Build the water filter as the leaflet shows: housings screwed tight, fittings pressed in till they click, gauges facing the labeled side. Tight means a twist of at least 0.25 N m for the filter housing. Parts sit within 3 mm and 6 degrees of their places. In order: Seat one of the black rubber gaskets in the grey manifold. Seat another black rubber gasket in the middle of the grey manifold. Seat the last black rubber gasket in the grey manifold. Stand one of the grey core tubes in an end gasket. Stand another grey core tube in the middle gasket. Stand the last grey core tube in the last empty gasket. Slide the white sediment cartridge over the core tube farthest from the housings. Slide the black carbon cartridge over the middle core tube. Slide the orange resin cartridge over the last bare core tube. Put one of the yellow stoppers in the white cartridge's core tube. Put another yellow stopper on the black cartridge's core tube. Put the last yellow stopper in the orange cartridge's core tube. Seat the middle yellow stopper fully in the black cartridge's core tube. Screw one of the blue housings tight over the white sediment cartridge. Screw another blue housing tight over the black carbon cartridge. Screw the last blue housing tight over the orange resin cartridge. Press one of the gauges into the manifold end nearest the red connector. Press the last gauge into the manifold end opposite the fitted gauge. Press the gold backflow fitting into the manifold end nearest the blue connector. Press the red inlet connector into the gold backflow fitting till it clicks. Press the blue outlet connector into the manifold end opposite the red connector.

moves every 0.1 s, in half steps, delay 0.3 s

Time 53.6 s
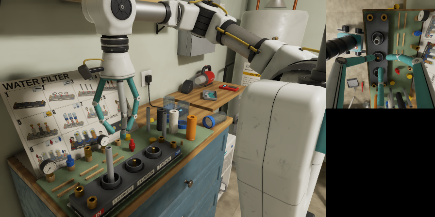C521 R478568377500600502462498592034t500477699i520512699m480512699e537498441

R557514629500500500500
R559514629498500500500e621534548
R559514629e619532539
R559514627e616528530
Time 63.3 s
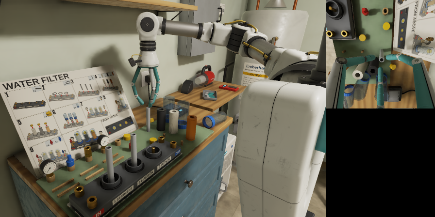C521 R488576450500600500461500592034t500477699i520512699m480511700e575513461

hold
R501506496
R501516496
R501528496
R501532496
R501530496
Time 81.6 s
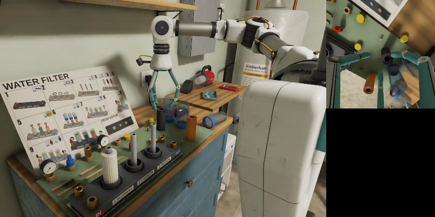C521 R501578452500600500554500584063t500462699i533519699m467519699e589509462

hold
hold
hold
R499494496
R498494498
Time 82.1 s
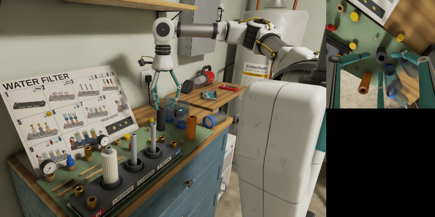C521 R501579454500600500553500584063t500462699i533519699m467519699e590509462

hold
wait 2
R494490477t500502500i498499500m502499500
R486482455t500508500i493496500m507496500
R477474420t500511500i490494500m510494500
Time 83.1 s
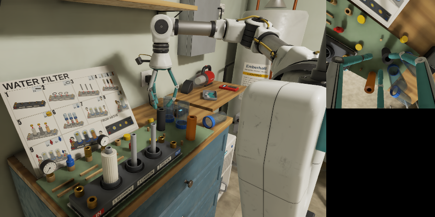C521 R499576447500600500553500584045t500472699i525515699m475514699e587508462

R458470366t500502500i498499500m501499500
R458470366t500504501i497498501m503498501
R458472366t500503501i498499501m503498501
R458474366t500503499i496498499m504498499
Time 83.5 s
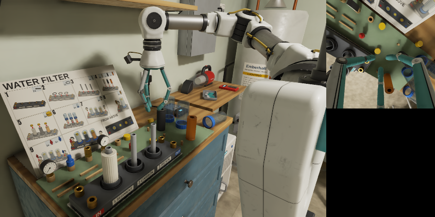C521 R492572427500600501553499585029t500479699i518510698m482511699e576503459

R458476366t500508497i490494496m510494496e417466456
R458482366t500501500i499500500m501500500
R458486366t500498501m498501501
R459490364i505503502
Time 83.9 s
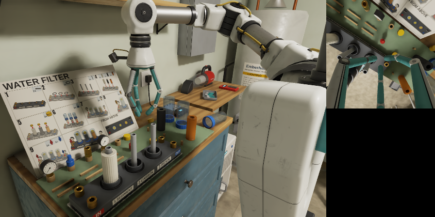C521 R485568406500600501553499585020t500483699i514508699m486508699e562497453

R459492364m498501501
R460494368
R461494374e424482430
R467494394
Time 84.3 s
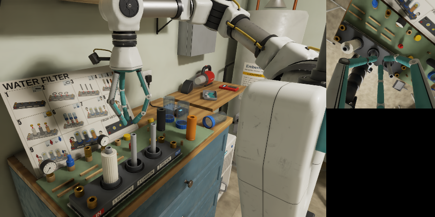C521 R479566385501600501553499585020t500483699i514508699m486508699e547492444

R475496418
R487498449
R495498475
hold
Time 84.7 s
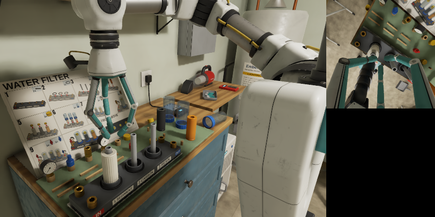C521 R472565366501600501553499584021t500483699i515509699m485509700e533489432

hold
hold
hold
hold
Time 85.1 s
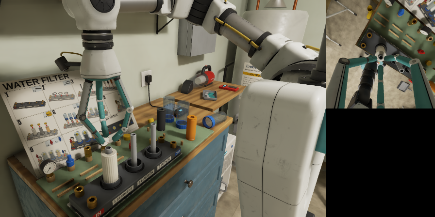C521 R471565362501600500553500585021t500483699i515509699m485509700e530488428

R500500498
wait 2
R498502498
R498506498
R498512498
R501514496
R501514496
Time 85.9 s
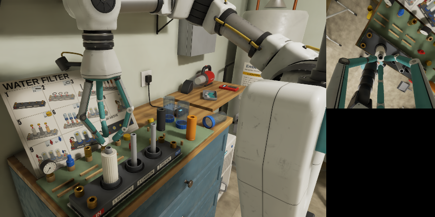C521 R471565362500600500553500585021t500483699i515509699m485509700e530488429

R501514496
R501514496
R501514496
R500512498
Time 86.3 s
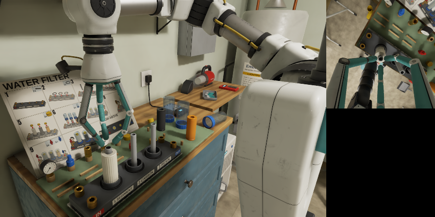C521 R471567362500600500553500584021t500483699i515509699m485509700e529489429

R500512498
R500512498
R500514498
R501514496
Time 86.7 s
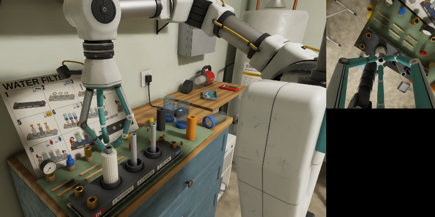C521 R471570362501600500553500585021t500483699i515509699m485509700e529490429

R501514496
R501514496
hold
R500502498
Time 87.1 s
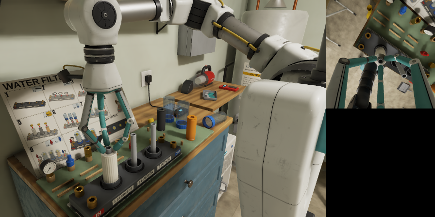C521 R471572362500600500553500585021t500483699i515509699m485509700e528491430

R500498498
R498498498
hold
hold
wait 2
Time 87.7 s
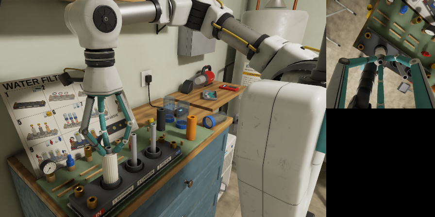C521 R471573362500600500553500585021t500483699i515508699m485508699e528492430

Rt500496500i503502500m496502500
R501498496t500490500i508505500m490506500
R501496496t500486500i513507500m484509499
R500490498t500484500i515508500m485509500
R503474505t500488500i511506500
R505460517t500494500
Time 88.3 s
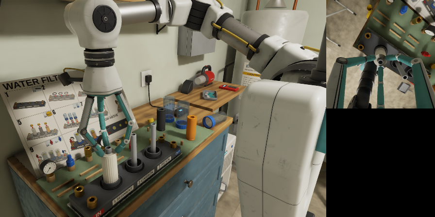C521 R471573362500600500553500585035t500476699i520512699m479512700e528492430

R514458543m499500500
R523466570
R533480602
R540490622
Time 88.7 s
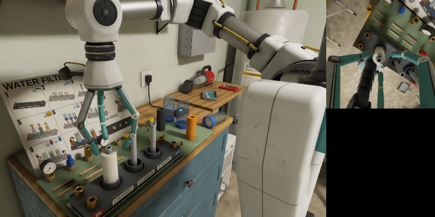C521 R472569364500600500553500584064t500462699i533519699m467519700e529491430

R545498635500500500500e601518578
R547502637
R547508637
R545512637
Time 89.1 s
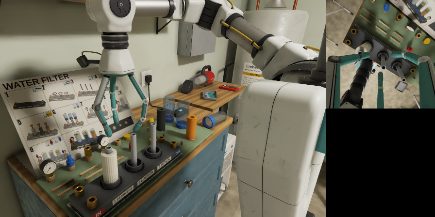C521 R477566380500600500554500584064t500462699i533519699m466519700e540491439

R545518637
R543522637
R544524635e596536541
R545526635e595534534
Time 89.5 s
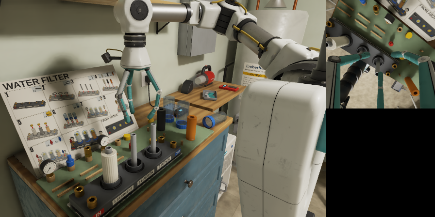C521 R484568403500600499553501585064t500462699i533519699m466519700e557496451

R545528635
R545526635
R544528635
R541526628
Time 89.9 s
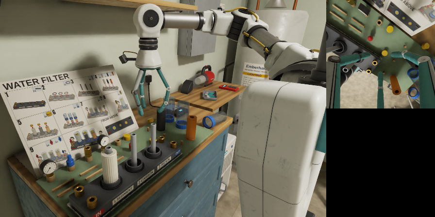C521 R491572425500600499553501585064t500462699i533519699m466519700e572502458

R535524606502500500500
R527520581
R516512546e526508503
hold
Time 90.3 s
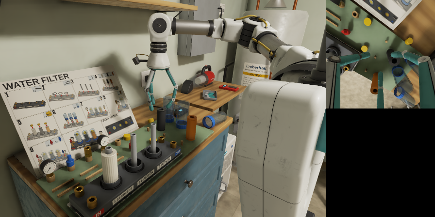C521 R498577447500600499553501585064t500462699i533519699m466519700e585508461

R501500504
hold
hold
hold
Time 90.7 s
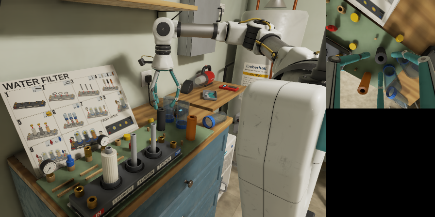C521 R501579455500600500553501585064t500462699i533519699m466519700e590510462

hold
hold
R501496496
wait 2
R501504496t500505500i496498500m505498500
R501512496
R501520496t500505500i496498500m504498500
R501522496t500505500i496498500m504497500
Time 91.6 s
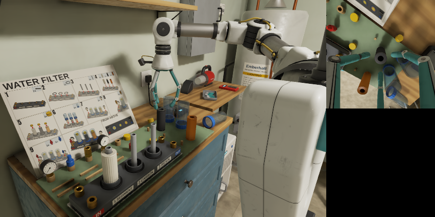C521 R501579455500600500553500585064t500462699i533519699m466519700e590509462

R499524496t500505500i496498500m504497500
R499522496t500505500i496498500m504497500
R498520498t500504500i496498500m505498500
R500514498t500504500i496498500m505498500
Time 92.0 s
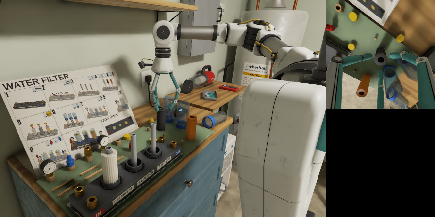C521 R501582455500600500553500585050t500469699i528516699m472516700e590511462

R500508498t500504500i496498500m505498500
Rt500504500i496498500m504497500
Rt500504500i496498500m504497500
Rt500499500i501500500m500499500
